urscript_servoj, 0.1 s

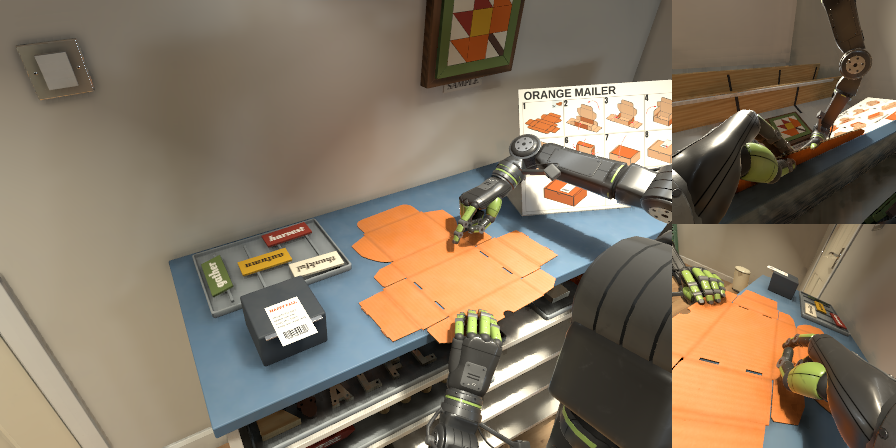R joints 51 16 -38 48 91 -84 -68, 527 -81 17, -24 27 -93, 13 96 24, 0, tips 33 78 94, 29 109 122, 6 40 64, -10 37 59, -22 37 55. L joints -15 20 -27 82 -9 66 11, 331 58 6, 74 -67 -7, 5 16 -99, 0, tips 15 -38 125, 21 -54 126, 4 -52 125, -13 -51 122, -28 -54 109. Torso joints 382. Base. Camera -55 514 620, 75 -33 -58, -42 -90 -4
servoj([0.8814, 0.2847, -0.6585, 0.8450, 1.5864, -1.4585, -1.1855]) # right
rq_move(255) # right
set_thumb([0.033, 0.078, 0.094]) # right
set_index([0.029, 0.109, 0.122]) # right
set_middle([0.006, 0.040, 0.064]) # right
set_ring([-0.010, 0.037, 0.059]) # right
set_little([-0.022, 0.037, 0.055]) # right
servoj([-0.2577, 0.3438, -0.4704, 1.4258, -0.1591, 1.1576, 0.1902]) # left
rq_move(255) # left
set_thumb([0.015, -0.038, 0.125]) # left
set_index([0.021, -0.054, 0.126]) # left
set_middle([0.004, -0.052, 0.125]) # left
set_ring([-0.013, -0.051, 0.122]) # left
set_little([-0.028, -0.054, 0.109]) # left
set_torso([0.382])
set_base([0.000, 0.000, 0.0000])

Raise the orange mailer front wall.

servoj([0.9570, 0.2218, -0.6543, 0.6003, 1.5937, -1.4824, -1.3233]) # right
set_middle([0.005, 0.040, 0.064]) # right
set_ring([-0.010, 0.037, 0.058]) # right
set_little([-0.022, 0.037, 0.054]) # right
servoj([-0.2567, 0.3449, -0.4697, 1.4250, -0.1585, 1.1586, 0.1910]) # left
rq_move(254) # left
set_thumb([0.019, -0.070, 0.109]) # left
set_index([0.019, -0.037, 0.117]) # left
set_middle([0.004, -0.046, 0.121]) # left
set_ring([-0.012, -0.048, 0.122]) # left
set_little([-0.028, -0.051, 0.109]) # left
set_base([0.000, 0.000, 0.0001])
